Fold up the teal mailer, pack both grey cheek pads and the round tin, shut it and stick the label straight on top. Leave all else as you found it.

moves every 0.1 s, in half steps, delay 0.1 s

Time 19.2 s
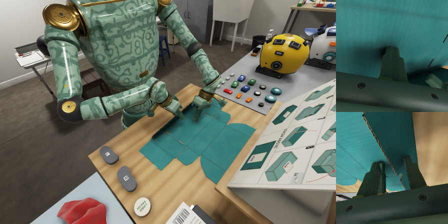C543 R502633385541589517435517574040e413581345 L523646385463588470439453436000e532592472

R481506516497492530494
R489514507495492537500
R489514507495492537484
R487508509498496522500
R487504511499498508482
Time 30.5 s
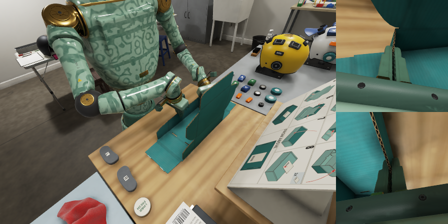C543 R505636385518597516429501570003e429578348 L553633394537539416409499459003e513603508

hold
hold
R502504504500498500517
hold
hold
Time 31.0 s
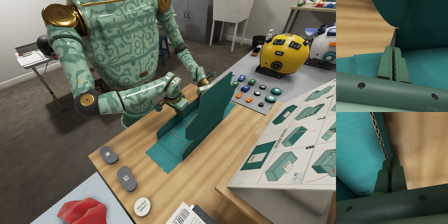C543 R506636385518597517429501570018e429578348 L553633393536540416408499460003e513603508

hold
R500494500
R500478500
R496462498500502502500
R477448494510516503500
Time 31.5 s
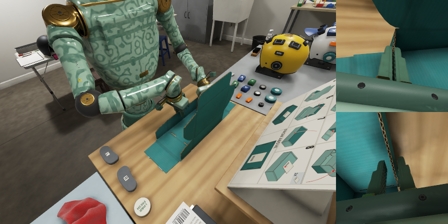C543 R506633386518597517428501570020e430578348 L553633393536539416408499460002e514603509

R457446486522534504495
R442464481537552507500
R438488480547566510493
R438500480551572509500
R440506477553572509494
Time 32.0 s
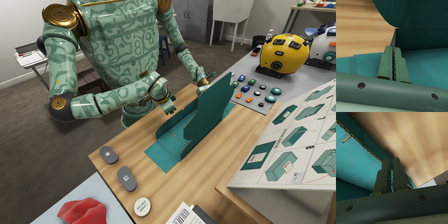C543 R491625381525589538471469591006e408574340 L553633393536540416408499460002e514603509

R441512473553572509500e384506511
R447518467551574509500
R456528462549574510500
R468536459549570510500
R482550457541558506500
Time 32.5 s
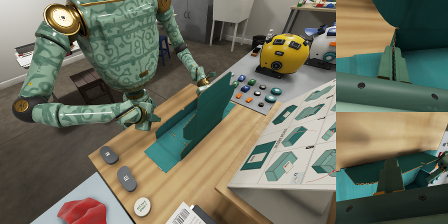C543 R479630372547572551527433569000e385575342 L552633393536539415408499460002e514603509

R496556458529542505500
R514538457516524503500
R530514455
R543500460
R552498471
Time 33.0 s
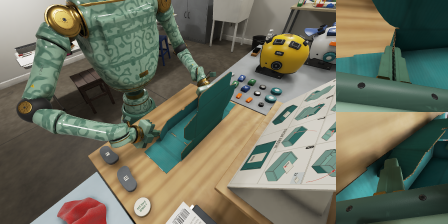C543 R482639360559564550545423545000e382579346 L553633394537540416409499459002e513603509

R557498487
R558498503
R556498517
R551500529
R540500545
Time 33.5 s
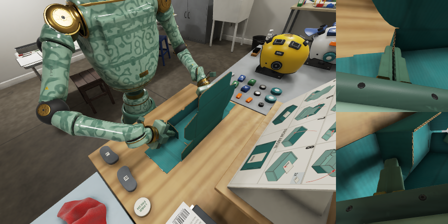C543 R498638361558564550545423545000e398583346 L553633394537540416409499460003e513603509

R529500554
R511500557
R497500556
R495500535
R499500508
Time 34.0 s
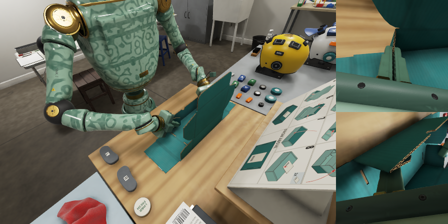C543 R501639374559564550545423546000e399585348 L552633393536539415408499460002e514603509

R503500468
R500498434
R477498426
R460498431
R467500427496504498500
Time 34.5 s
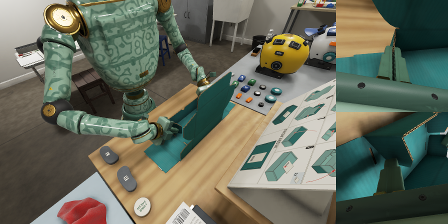C543 R497638360559564550545423546000e397583346 L552633393536540415408499460002e514603509

R488498413493510495500
R500498408493512493500
R502498407491514493500
R506500407491514493500
R516502410491512493500
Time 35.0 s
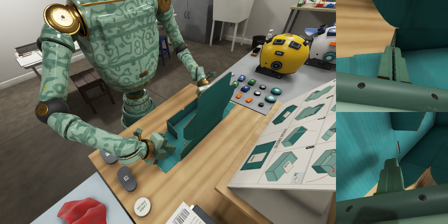C543 R496638338567563540545423546000e396581345 L552633393536540416408499460002e514603509

R537502420491512493500
R550502433493512495500
R537502462496508496500
R515500487
R502500498498502500500
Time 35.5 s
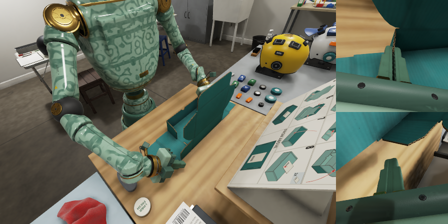C543 R505638322573561531545423546000e409582345 L552633393536540415408499460002e514603509

hold
hold
R520502516
R539502531500502500500
R547502536
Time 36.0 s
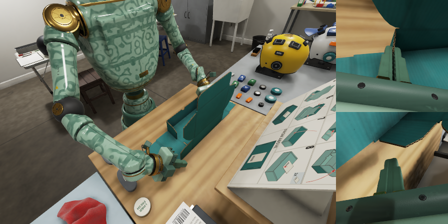C543 R509639325573561530545423546000e411582346 L552633393536540415408499460002e514603509

R539500535500502500500
R501500534
R463498536e439500494
R452498543
R461498552
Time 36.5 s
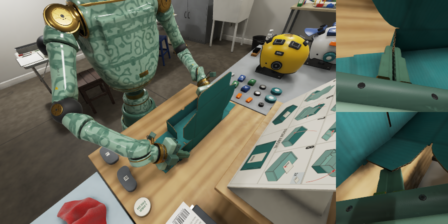C543 R508639333574561529546424545000e407583346 L552633393536539415408499461002e514603509

R477498560
R494498565
R514500563
R529500558
R546500546
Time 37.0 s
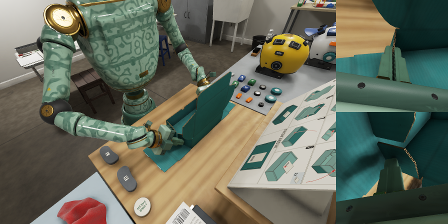C543 R506639349574561529546423545000e397584347 L552633393535539415408499461002e514603509

R557498533
R563498512
R560500499
R538500495
R508500497
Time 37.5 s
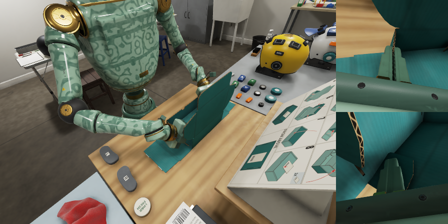C543 R520639354573561530546423545000e410586349 L552633394536540416408499460002e514603509

R466498501
R432500500
R422500479
R428500454
R430498442500498504500
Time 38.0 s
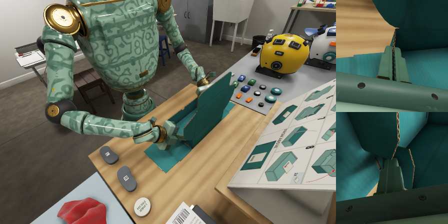C543 R507638351574561529546423545000e400585348 L552633393536540416408499460002e513603509

R428498438501496506500
R428496438499494506500
R428498438499494508500
R426502440501494508500
R424504443501494508500
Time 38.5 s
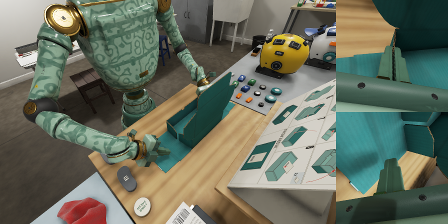C543 R488638334569565532548426548000e389579344 L552633393536540416408499460002e514603509

R422504443499494508500
R429504446499496508500
R455504468
hold
hold
